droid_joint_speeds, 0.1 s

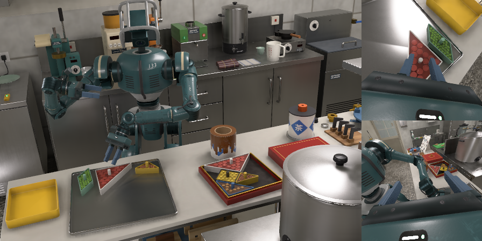R joints 54 43 -18 97 -51 87 -49, 431 -154 385, -13 96 -24, 98 16 10, 110. L joints 68 8 -83 87 -144 62 50, 541 -115 92, 57 -39 -72, -57 -82 -1, 40. Torso joints 427. Base. Camera 2067 320 1008, -90 -6 -43, -4 100 -6

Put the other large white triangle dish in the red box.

[0.00, 0.00, 0.00, 0.00, 0.00, 0.00, 0.00, 0.00, -0.03, -0.01, -0.02, -0.07, -0.01, -0.07, -0.02, 0.64, 0.000, 0.000, 0.000, 0.00]
